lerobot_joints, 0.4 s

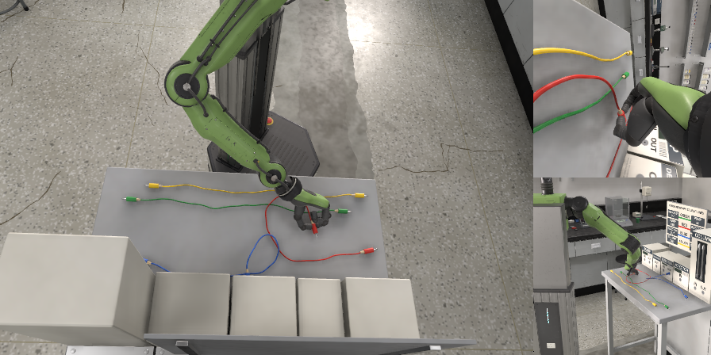R joints -36 53 95 -3 -7, 367 -463 17, 50 -50 -71, 71 71 -1, 1, tips 19 34 107, 18 57 109, 7 44 66, -10 41 58. Torso joints 807. Base. Camera 356 -887 1008, -16 44 -88, 87 49 9
{"j1.pos": -35.7, "j2.pos": 53.0, "j3.pos": 94.6, "j4.pos": -3.0, "j5.pos": -7.3, "grip.pos": 1, "thumb_x.pos": 19.1, "thumb_y.pos": 34.1, "thumb_z.pos": 106.8, "index_x.pos": 18.4, "index_y.pos": 56.9, "index_z.pos": 108.6, "middle_x.pos": 6.6, "middle_y.pos": 43.6, "middle_z.pos": 66.0, "ring_x.pos": -10.1, "ring_y.pos": 41.5, "ring_z.pos": 57.9, "t1.pos": 806.6, "forward.pos": 0.0, "left.pos": 0.0, "turn_left.pos": 0.0}

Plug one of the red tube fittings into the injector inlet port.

{"j1.pos": -38.1, "j2.pos": 65.9, "j3.pos": 96.7, "j4.pos": -11.2, "j5.pos": 5.4, "grip.pos": 0, "thumb_x.pos": 21.5, "thumb_y.pos": 59.4, "thumb_z.pos": 89.1, "index_x.pos": 24.4, "index_y.pos": 32.9, "index_z.pos": 88.9, "middle_x.pos": 6.6, "middle_y.pos": 44.6, "middle_z.pos": 63.0, "ring_x.pos": -10.1, "ring_y.pos": 42.6, "ring_z.pos": 56.0, "t1.pos": 809.8, "forward.pos": 0.0, "left.pos": 0.0, "turn_left.pos": 0.0}
